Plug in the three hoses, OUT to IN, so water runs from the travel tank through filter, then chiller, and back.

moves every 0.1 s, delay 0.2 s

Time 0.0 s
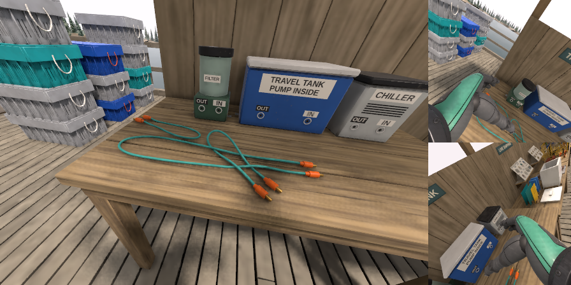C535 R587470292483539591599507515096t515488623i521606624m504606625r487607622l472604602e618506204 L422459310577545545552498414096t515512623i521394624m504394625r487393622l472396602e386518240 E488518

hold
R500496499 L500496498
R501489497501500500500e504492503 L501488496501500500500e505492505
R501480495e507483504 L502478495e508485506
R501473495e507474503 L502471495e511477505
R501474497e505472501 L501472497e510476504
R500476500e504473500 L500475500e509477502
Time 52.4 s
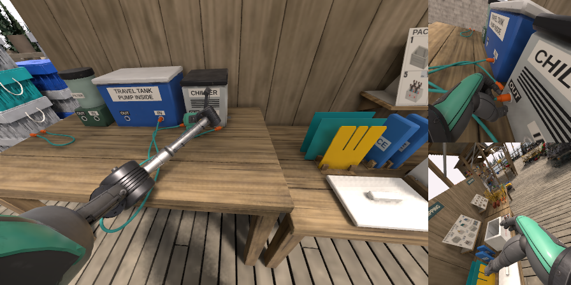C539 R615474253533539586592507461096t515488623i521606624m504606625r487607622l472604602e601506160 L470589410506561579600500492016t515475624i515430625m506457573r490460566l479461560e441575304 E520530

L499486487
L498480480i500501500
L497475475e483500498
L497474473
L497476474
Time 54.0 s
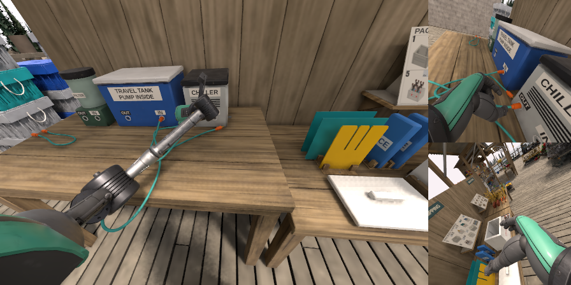C539 R615474253533539586592507461096t515488623i521606624m504606625r487607622l472604602e601506160 L468572393506561579600501492015t515475624i515432626m506457574r490460566l479461560e431576302 E520530

B485530513
B483536516
B480540518
B478544519
B477547520
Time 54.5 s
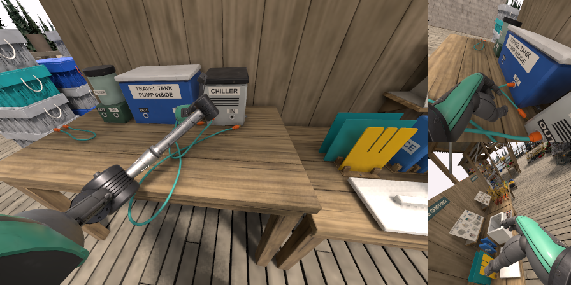C539 R615474253533539586592507461096t515488623i521606624m504606625r487607622l472604602e603506160 L468572393506561579600501492015t515475624i515432626m506457574r490460566l479461560e434576302 E520530

B476550522
B475551523
B474551523
B474551523
B474551523
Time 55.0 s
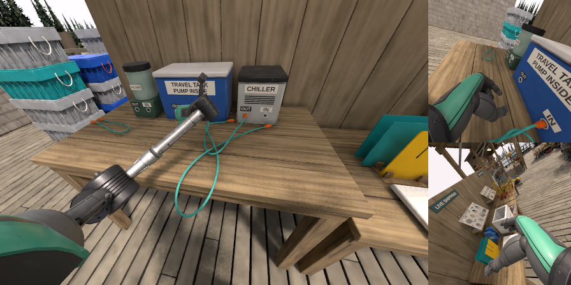C539 R615473253533539586592507461096t515488623i521606624m504606625r487607622l472604602e604506160 L468573393506561579600500492015t515475624i515432626m506457574r490460566l479461560e435576302 E520530

B475550522
L500500500 B477547521
B479543519
B481539518
B483535515
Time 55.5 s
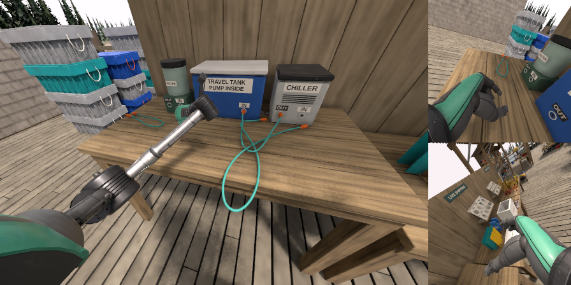C539 R615473253534539586592506461096t515488623i521606624m504606625r487607622l472604602e604506160 L468573393506561579600500492015t515475624i515432626m506457574r490460566l479461560e435576302 E520530

B486530513
B488524510
B491517508
B495511505
hold
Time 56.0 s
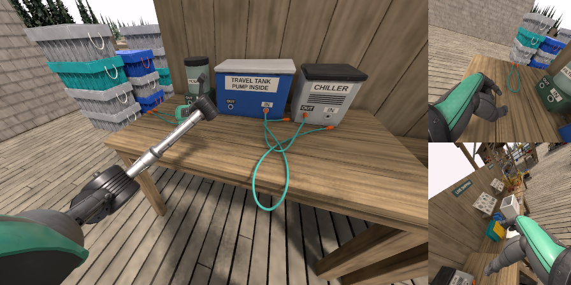C539 R615473253534539586592506461096t515488623i521606624m504606625r487607622l472604602e603506160 L468573393506561579600500492015t515475624i515432626m506457574r490460566l479461560e433576302 E520530

hold
hold
hold
hold
hold
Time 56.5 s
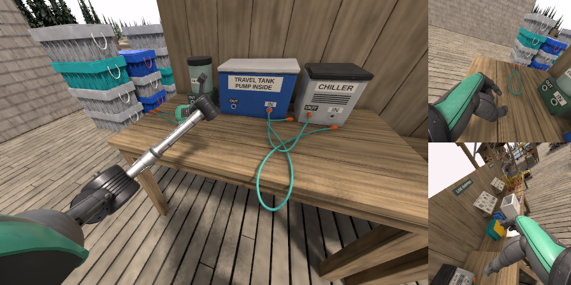C539 R615474253533539586592507461096t515488623i521606624m504606625r487607622l472604602e601506160 L468573393506561579600500492015t515475624i515432626m506457574r490460566l479461560e431576302 E520530

hold
hold
L505500497500501500500
L510500492500502500500
L518501485500504500500
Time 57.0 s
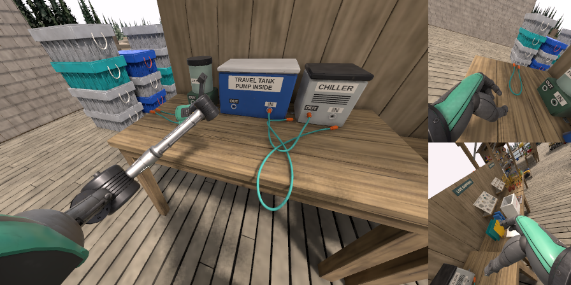C539 R615473253533539586592507461096t515488623i521606624m504606625r487607622l472604602e601506160 L468573393506561579600500492015t515475624i515432626m506457574r490460566l479461560e431576302 E520530

L526501480499506500500
L535502474499508500500
L541502470499509501500e512506498
L544503468499509501500e514505499
L544502468499509500500e516505499
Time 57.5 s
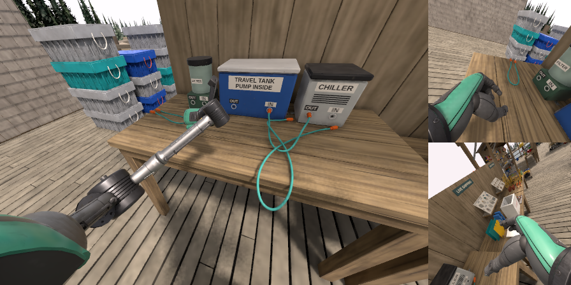C539 R615473253533539586592507461096t515488623i521606624m504606625r487607622l472604602e601506160 L481573383513562577598500483015t515475624i515432626m506457574r490460566l479461560e434578300 E520530

L544502467499510500500e518506498
L544502467499510500500e520506497
L544503467498510501500e523507496
L544502468498510500500e529512490
L544502468499510500500e533516485
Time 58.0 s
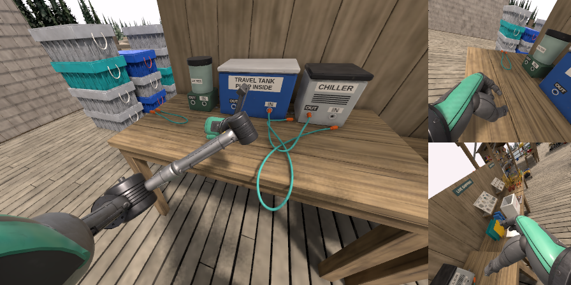C539 R615473253533539586592507461096t515488623i521606624m504606625r487607622l472604602e601506160 L504575366525563573594501467015t515475624i515432626m506457574r490460566l479461560e442581300 E520530

L544502468499509500500e533515483
L544503468499509501500e532511485
L544502468499510500500e529506487
L543504468499510500500
L542505468499510500500
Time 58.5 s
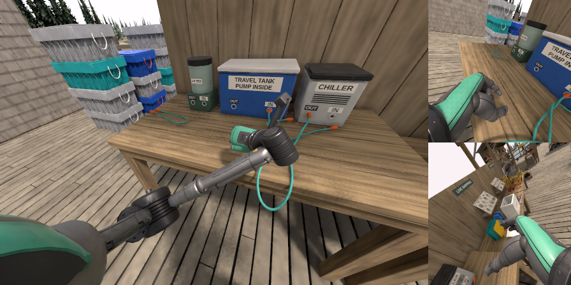C539 R615473253534539586592507461096t515488623i521606624m504606625r487607622l472604602e601506160 L524576352535565567588501453015t515475624i515432626m506457574r490460566l479461560e458587293 E520530

L540512470499509500500
L537517473499508500500e517503489
L531521478499507500500e511501493
L524522482500506500500e505498500
L516518488500504500500e502498501
